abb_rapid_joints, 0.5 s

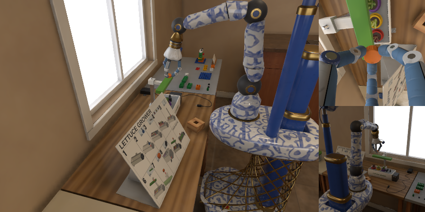R joints -7 -1 -4 108 0 61 -138, 465 22 302, 22 2 -98, -76 63 -16, 23, tips 0 -19 146, 18 10 146, -17 10 147. Torso joints 510. Base. Camera 168 1067 757, 28 -81 -52, -95 -30 -4
MoveAbsJ [-7.1,-0.8,-4.1,107.7,0.3,60.5,-138.0], vmax, fine, tool0;
g_MoveTo 23.2;
Set_thumb [0.0,-18.6,146.1];
Set_index [17.7,10.1,146.2];
Set_middle [-17.1,10.2,146.5];
Set_torso [509.6];
Set_base [0.0,0.0,0.0];

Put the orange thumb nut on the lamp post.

MoveAbsJ [-1.7,24.7,-5.3,72.1,2.2,81.1,-156.3], vmax, fine, tool0;
g_MoveTo 8.8;
Set_thumb [0.0,2.3,135.5];
Set_index [-7.5,-4.8,129.9];
Set_middle [9.6,-5.7,129.0];
